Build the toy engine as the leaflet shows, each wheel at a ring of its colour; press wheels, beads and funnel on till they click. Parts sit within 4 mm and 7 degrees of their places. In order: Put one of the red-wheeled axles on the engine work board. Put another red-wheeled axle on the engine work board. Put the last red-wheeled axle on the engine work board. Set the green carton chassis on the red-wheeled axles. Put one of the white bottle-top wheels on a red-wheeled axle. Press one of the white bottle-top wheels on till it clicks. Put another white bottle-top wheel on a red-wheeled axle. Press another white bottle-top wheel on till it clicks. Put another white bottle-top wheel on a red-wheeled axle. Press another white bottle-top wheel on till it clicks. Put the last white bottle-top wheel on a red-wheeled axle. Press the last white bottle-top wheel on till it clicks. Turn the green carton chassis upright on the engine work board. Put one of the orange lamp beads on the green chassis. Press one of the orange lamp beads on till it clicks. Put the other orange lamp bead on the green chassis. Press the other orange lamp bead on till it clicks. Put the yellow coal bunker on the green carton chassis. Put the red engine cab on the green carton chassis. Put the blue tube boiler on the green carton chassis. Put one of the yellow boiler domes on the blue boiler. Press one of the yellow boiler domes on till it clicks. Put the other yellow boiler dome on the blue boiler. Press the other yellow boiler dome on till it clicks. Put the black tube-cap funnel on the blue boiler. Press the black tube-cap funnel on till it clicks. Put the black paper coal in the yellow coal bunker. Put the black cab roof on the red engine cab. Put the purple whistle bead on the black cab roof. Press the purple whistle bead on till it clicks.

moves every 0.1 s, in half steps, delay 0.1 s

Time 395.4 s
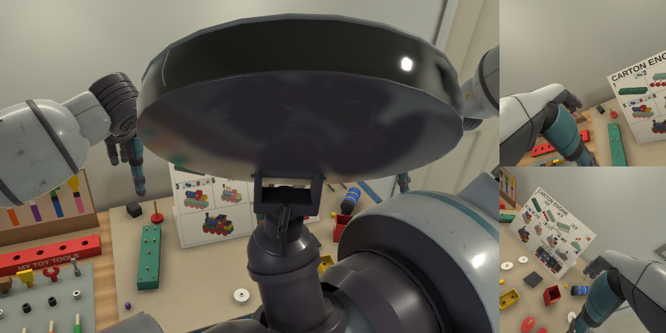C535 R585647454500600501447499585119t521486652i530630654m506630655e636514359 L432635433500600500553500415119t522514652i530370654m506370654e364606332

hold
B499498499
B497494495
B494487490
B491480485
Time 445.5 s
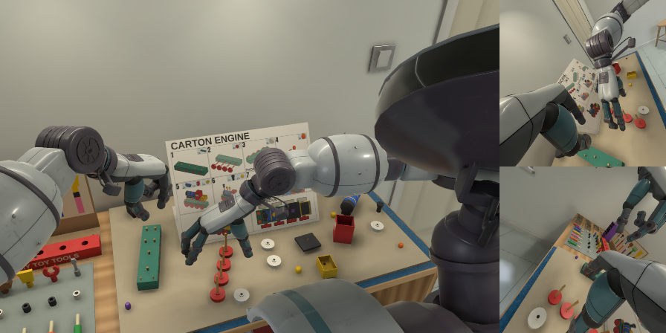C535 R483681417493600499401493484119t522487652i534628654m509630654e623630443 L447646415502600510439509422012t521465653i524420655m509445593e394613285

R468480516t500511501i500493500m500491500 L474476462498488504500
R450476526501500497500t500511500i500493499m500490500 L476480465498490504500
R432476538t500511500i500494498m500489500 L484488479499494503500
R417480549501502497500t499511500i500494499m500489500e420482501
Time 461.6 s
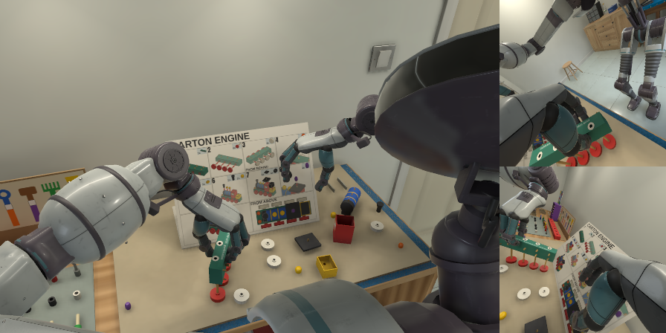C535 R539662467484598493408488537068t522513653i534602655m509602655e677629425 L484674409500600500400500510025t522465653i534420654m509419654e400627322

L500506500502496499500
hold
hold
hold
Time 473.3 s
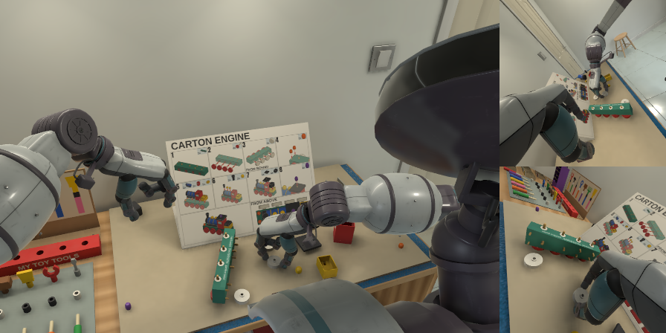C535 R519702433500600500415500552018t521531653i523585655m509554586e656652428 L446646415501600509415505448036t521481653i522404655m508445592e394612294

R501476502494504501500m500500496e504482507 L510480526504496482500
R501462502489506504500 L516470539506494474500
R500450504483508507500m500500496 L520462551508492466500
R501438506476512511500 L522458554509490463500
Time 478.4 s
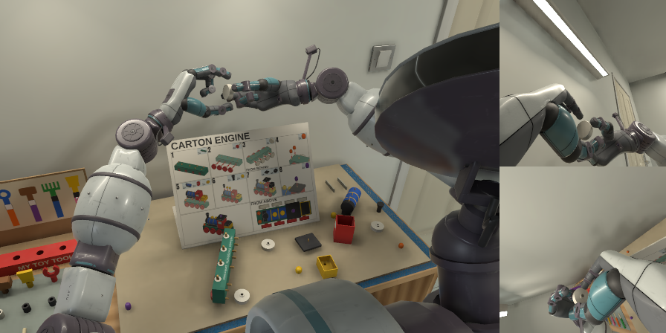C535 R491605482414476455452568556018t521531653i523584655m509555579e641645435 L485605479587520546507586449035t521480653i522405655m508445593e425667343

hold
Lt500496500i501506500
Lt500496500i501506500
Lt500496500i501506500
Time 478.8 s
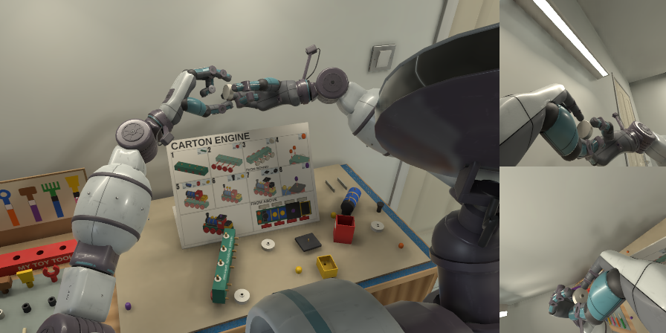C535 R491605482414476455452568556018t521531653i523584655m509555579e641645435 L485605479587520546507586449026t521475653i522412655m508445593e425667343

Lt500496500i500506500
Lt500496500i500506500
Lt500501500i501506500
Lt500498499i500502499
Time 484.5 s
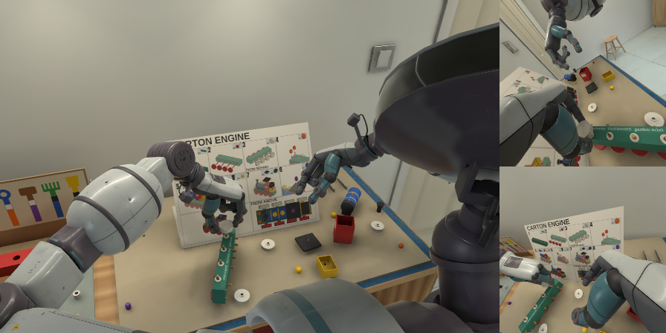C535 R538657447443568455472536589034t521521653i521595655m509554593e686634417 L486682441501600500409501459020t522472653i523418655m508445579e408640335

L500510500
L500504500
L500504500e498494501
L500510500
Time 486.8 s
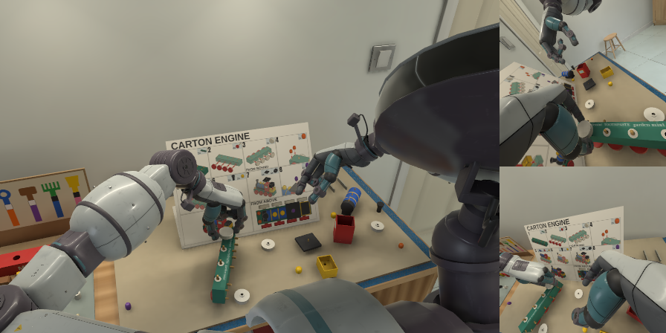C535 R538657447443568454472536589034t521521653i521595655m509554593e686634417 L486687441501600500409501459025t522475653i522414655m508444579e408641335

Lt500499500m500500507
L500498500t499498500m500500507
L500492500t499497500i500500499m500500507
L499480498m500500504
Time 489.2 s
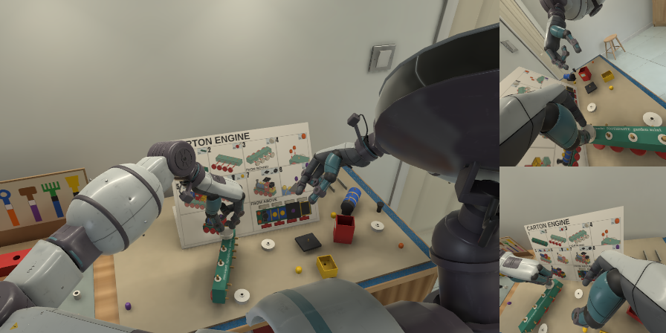C535 R538657447443568455472536589034t521521653i521595655m509554593e686634417 L486681440501600500409501459000t521456653i524428656m509446593e408639335

Lt500495500i501507500
Lt500495500
Lt500499499i500503499
Lt501492497i501508497m500500499
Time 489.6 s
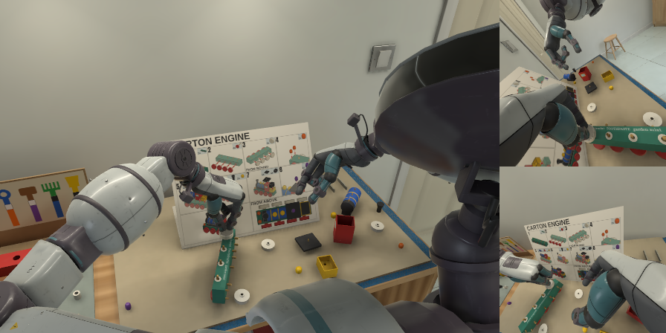C535 R538657447443568455472536589034t521521653i521595655m509554593e686634417 L486681440501600500409501459000t522452654i525434655m509446593e408639335

Lt501490497i502511497m500501496
L500502500t500496499i500504499
L500504500i500504499m500500496
Li500503499m500500496
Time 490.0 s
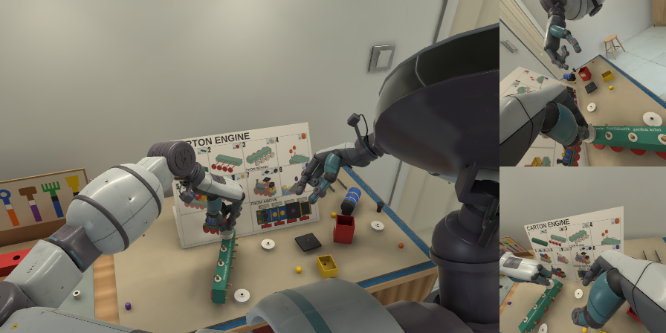C535 R538657447443568455472536589034t521521653i521595655m509554593e686634417 L486681440501600500409501459000t521451653i525435655m509447589e408639334

L500504500
L500510500m500499498
L500514500m500499499
L500514500t500497499i501503499
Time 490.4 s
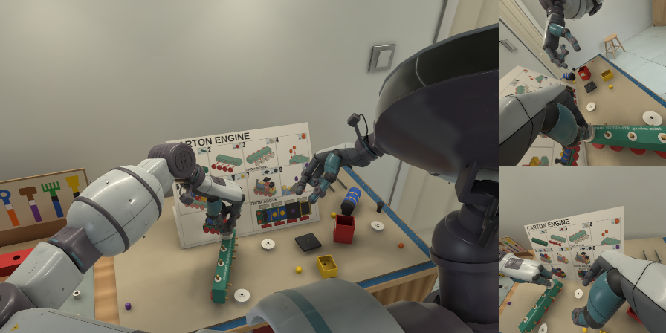C535 R538657447443568455472536589034t521521653i521595655m509554593e686634417 L486682440501600500409501459000t521451653i525435655m509446586e408640334

L500520500t501488496i502512496
L498526501t502479492i504521491m500500499
L498532501t503474489i505526488m500500497
L498534501i505525489m500500496
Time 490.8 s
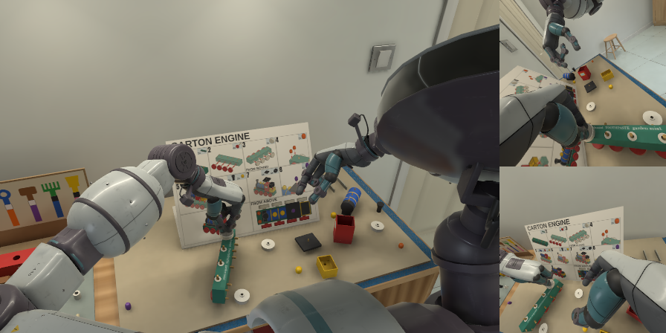C535 R539657447443568455472536589034t521521653i521595655m509554593e686634417 L486683440501600501409501459000t521450653i525437655m509446584e408640334

L498534501
Lm500499497
L498528501
L498518501m500499498
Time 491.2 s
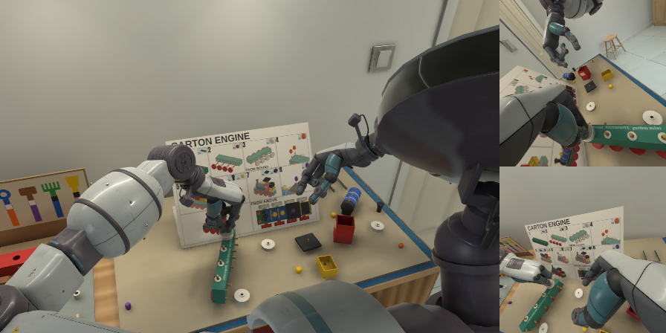C535 R539657447443568455472536589034t521521653i521595655m509554593e686634417 L486683440501600501409501458000t521450653i525437655m509445580e408640334

L500506500e497494499
L500494500
L500490500t504475490
L500490500
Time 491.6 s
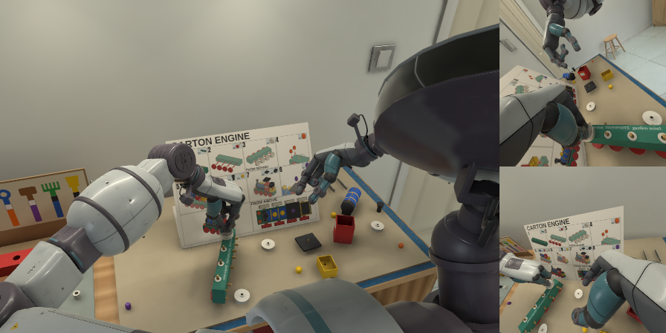C535 R538657447443568454472536589034t521521653i521595655m509554593e686635417 L486682440501600500409501459000t520450652i525437655m509444579e408639334

hold
hold
hold
Lt504479492i504520491m500500501
Lt502496497i500502497m500501506
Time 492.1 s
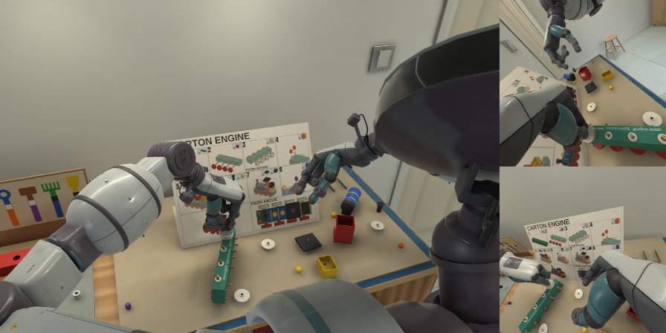C535 R538657447443568455472536589034t521521653i521595655m509554593e686634417 L486681440501600500409501459000t520450653i525437655m509444579e408639334

Lt501517501i498481501m500502510
Lt501524501i497474501m500500508
Li497476501m500499508
Lt500512500m500500503
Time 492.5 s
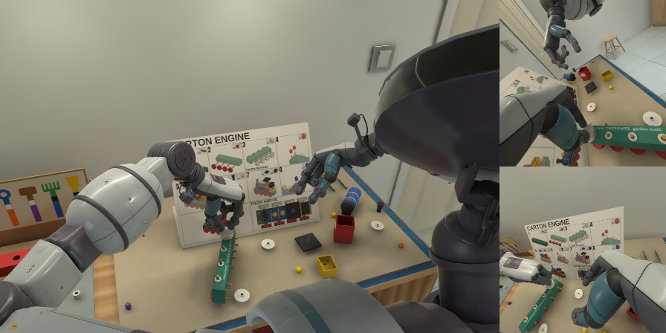C535 R538657447443568455472536589034t521521653i521595655m509554593e686634417 L486681440501600500409501459015t521467653i523417655m509445588e408639334

Lm500500503
Lm500501502
hold
Lm500500501
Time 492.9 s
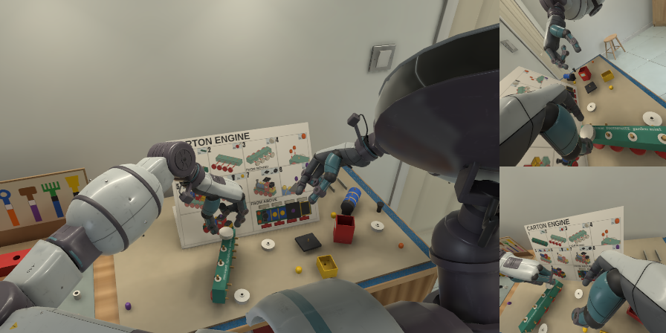C535 R538657447443568455472536589034t521521653i521595655m509554593e686634417 L486681440501600500409501459025t521474653i522410655m509446593e408639334

L500506500
L500516500t500499500
L500522500
L500522500
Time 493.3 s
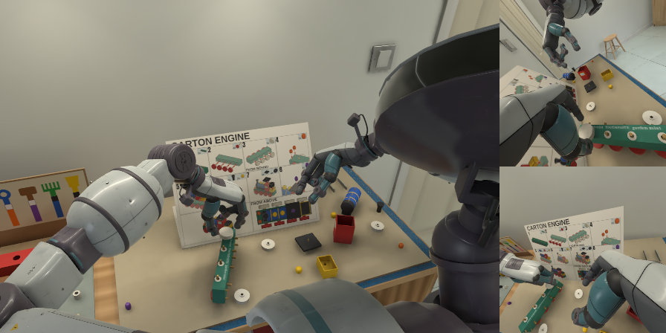C535 R538657447443568455472536589034t521521653i521595655m509554593e686634417 L486683440501600500409501459025t521474653i522409655m509446593e408640334

L500514500
L500508500
L500502500
hold
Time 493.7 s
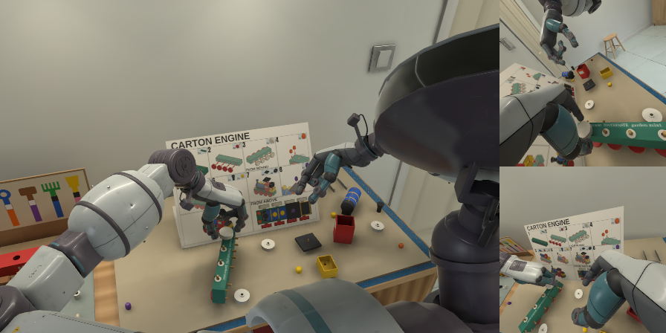C535 R538657447443568455472536589034t521521653i521595655m509554593e686634417 L486686440501600500409501459025t521473653i522409655m509446593e408641334

hold
Lt500497500i500504500
Lt500496500i500505500
Lt500496500i500505500
Lt500496500i501505500
Lt500501500i500501500
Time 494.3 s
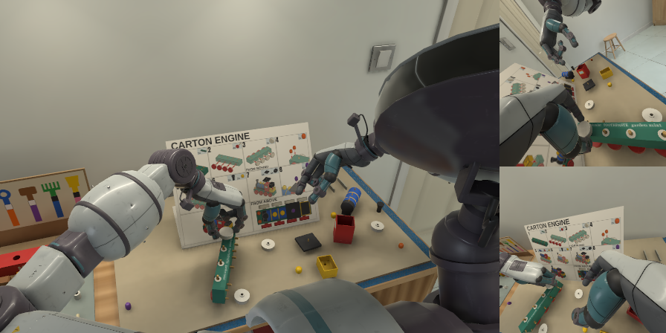C535 R538657447443568455472536589034t521521653i521595655m509554593e686634417 L486686440501600500409501459019t522470653i522414655m509446593e408641334

Lt500497499i501505499m500500499
Lt501494499i501507498m500501496
Li501507498
Lt501493499i501507499m500500496
Lm500500496
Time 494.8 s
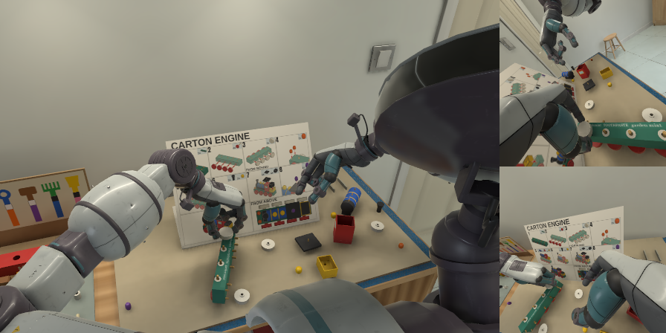C535 R538657447443568454472536589034t521521653i521595655m509554593e686635417 L486686440501600500409501459018t522470653i523416654m509446589e408641334

Lm500500496
Lm500500496
L500496500
L500492500m500500496
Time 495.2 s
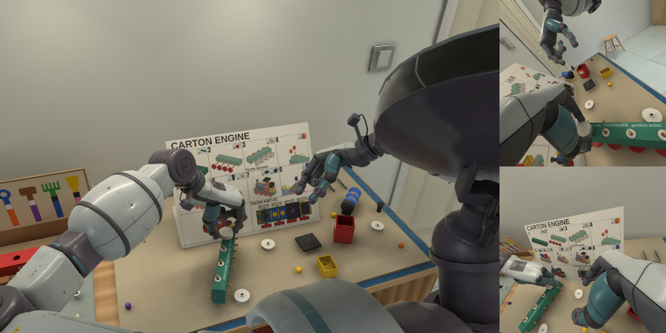C535 R538657447443568455472536589034t521521653i521595655m509554593e686635417 L486686440501600500409501459018t522470653i523416655m509446585e408641334

L500490500
Lm500500496
hold
Lm500499498
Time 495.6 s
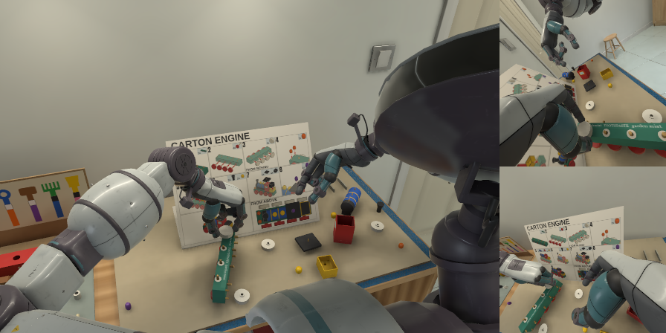C535 R538657447443568455472536589034t521521653i521595655m509554593e686635417 L486684440501600500409501459018t522470653i523416655m509446580e408641334

hold
L500502500
L500508500
L500510500
hold
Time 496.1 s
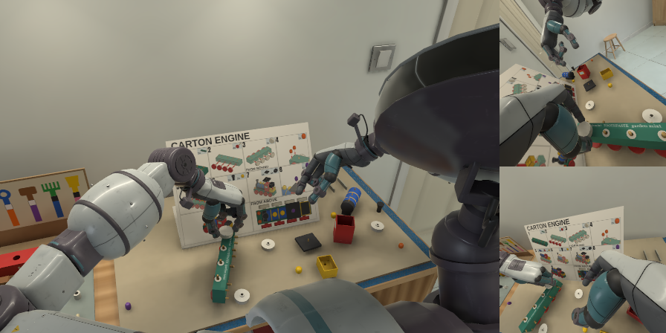C535 R538657447443568455472536589034t521521653i521595655m509554593e686635417 L486686440501600500409501459019t522470653i523416655m509445579e408641334

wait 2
Lt500496499i500503499
Lt499500500i500501500
Lt500501500i500499500
Lt500501500
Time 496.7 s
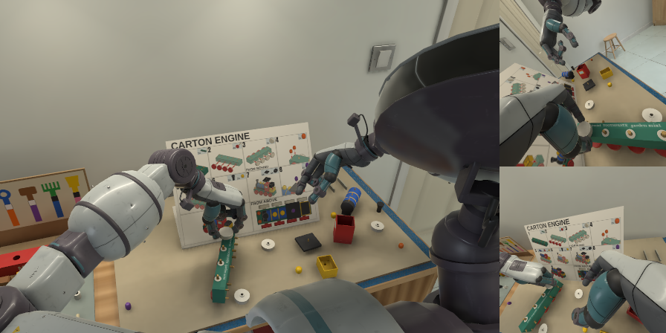C535 R538657447443568455472536589034t521521653i521595655m509554593e686635417 L486686440501600500409501459020t521470653i523415655m509445579e408641334

Lt500501500i500499500
Lt500501500i500499500
Lt500505500i499495500m500500501
Lt500508500i499491500m500501507
Lt500509500i499491499m500500507
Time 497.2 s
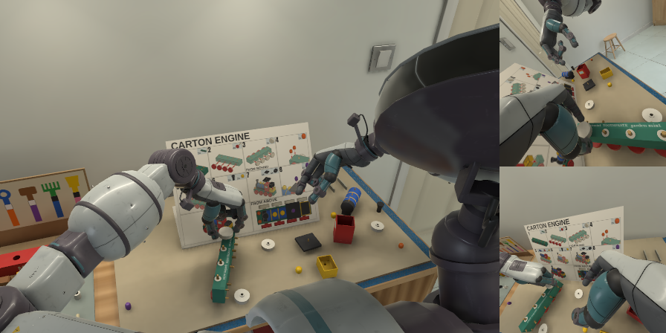C535 R538657447443568455472536589034t521521653i521595655m509554593e686635417 L486686440501600500409501459027t521475653i522409655m509446581e408641334

Lt500505500m500500508
Lm500500507
Lm500500506
L500496500
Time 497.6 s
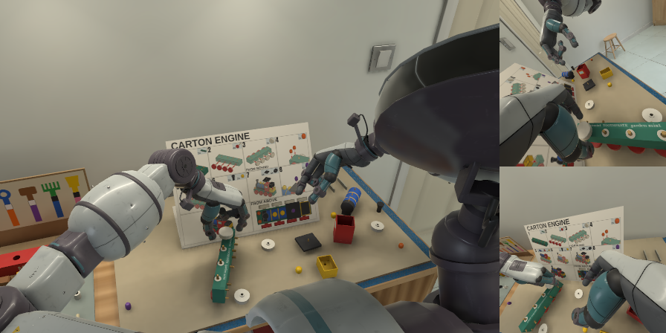C535 R538657447443568455472536589034t521521653i521595655m509554593e686635417 L486686440501600500409501459035t521480653i522404654m509446591e408641334

L500488500
L505476502500496500500m500500501
L515464506500492500500
L530460513500490500500e502482520
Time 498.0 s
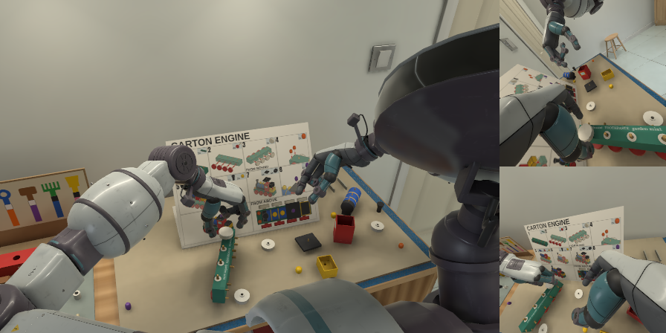C535 R538657447443568454472536589034t521521653i521595655m509554593e686635417 L486682440501600500410501457035t521480653i522404654m509446592e408640334

L547460522500484500500
L564476528500480500500
L578498532500478500500
L578526532500476500500
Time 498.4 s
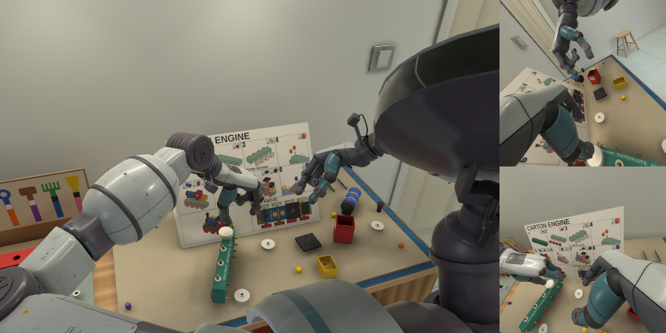C535 R538657447443568455472536589034t521521653i521595655m509554593e686635417 L497676445501600500416501446035t521480653i522404654m509446593e410638341

L566550527500476500500
L545566518500478500500e522530518
L527572510503482501500e513530502
L512566505503486501500e508528493
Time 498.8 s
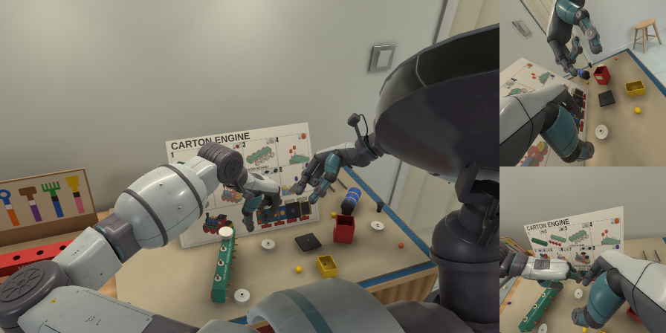C535 R538657447443568454472536589034t521521653i521595655m509554593e686635417 L510687450500600499426500433035t521480653i522404654m509446593e416643349

L504554500502492499500
L500534500502496499500
L498518501
L498508501
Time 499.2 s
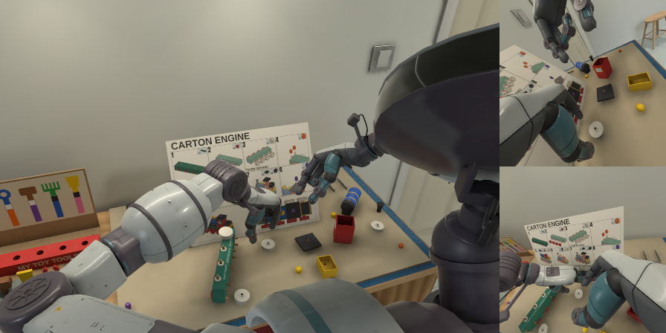C535 R538657447443568455472536589034t521521653i521595655m509554593e686634417 L511697450501600500430500429035t521480653i522404654m509446593e417648347

hold
hold
hold
L504504495
L507510492
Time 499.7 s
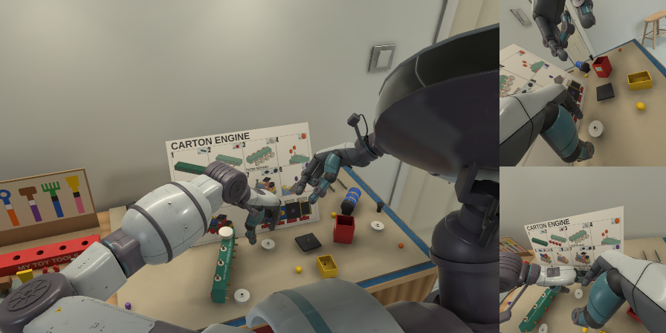C535 R538657447443568455472536589034t521521653i521595655m509554593e686634417 L511697450501600500430501429035t521480653i522404654m509446593e417648347

L514518488
L515520487
L515520487
L510518490
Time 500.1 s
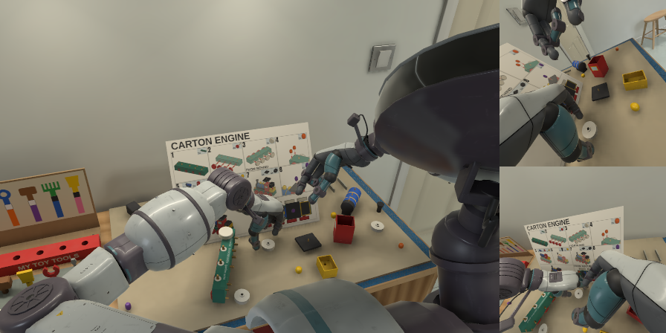C535 R538657447443568454472536589034t521521653i521595655m509554593e686634417 L513700448501600500430501429035t521480653i522404654m509446593e418650346

L505514493
L502508496
L502504499
hold
